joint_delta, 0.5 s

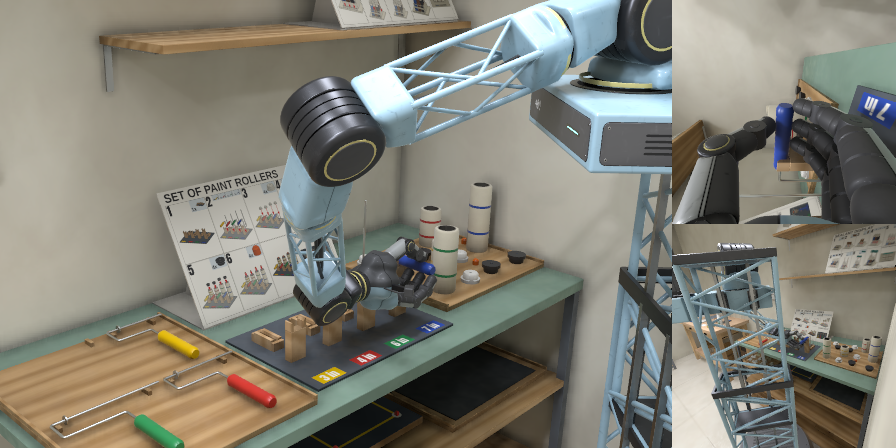R joints -23 103 -35 97 -10 57 -31, 329 -311 134, -70 -71 -7, 4 6 -100, 21, tips 0 -23 176, 30 20 178, 0 21 178, -30 21 178. Torso joints 887. Base. Camera 507 1262 750, 0 -95 -32, -100 0 1

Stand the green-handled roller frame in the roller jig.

R500500500500500500500516t500491500i500509500m500508500r500509500 B500500500
